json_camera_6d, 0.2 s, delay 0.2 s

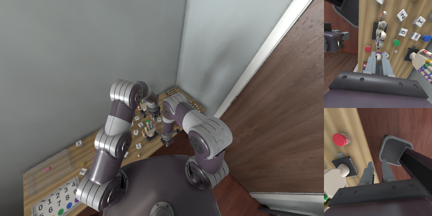R 34 270 835, 0 61 79, 59 63 -49, 26. L -58 76 810, -1 61 79, -62 -62 47, 16. Base. Camera 939, 0 -61 -79
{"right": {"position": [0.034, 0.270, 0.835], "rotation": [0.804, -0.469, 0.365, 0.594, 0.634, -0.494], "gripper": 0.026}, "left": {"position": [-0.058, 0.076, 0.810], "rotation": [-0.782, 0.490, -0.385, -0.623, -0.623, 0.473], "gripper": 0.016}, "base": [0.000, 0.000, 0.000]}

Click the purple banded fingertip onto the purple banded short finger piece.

{"right": {"position": [0.034, 0.270, 0.835], "rotation": [0.804, -0.469, 0.364, 0.594, 0.634, -0.495], "gripper": 0.026}, "left": {"position": [-0.064, 0.097, 0.830], "rotation": [-0.782, 0.490, -0.385, -0.623, -0.623, 0.473], "gripper": 0.000}, "base": [0.000, 0.000, 0.000]}
